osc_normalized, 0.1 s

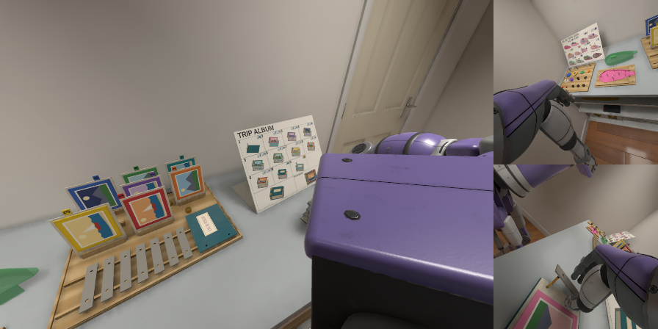R 85 -528 58, 20 13 -97, 50 84 21, 33, tips 15 23 125, 21 71 126, 4 71 125, -13 72 121. L 290 380 362, 0 0 -100, -100 0 0, 96, tips 15 12 123, 21 -106 124, 4 -106 125, -13 -107 122. Base. Head -65 30. Camera 140 -82 464, 36 -79 -50, -91 -42 0

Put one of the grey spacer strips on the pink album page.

[0.015, -0.007, -0.007, -0.008, 0.034, 0.000, 0.32, 0.000, 0.000, 0.000, 0.000, 0.000, 0.000, 0.000, 0.000, 0.000, 0.000, 0.000, 0.000, 0.000, 0.000, 0.000, 0.000, 0.000, 0.000, -1.00, 0.000, 0.000, 0.000, 0.000, 0.000, 0.000, 0.000, 0.000, 0.000, 0.000, 0.000, 0.000, 0.000, 0.000, 0.000, 0.000, 0.000]
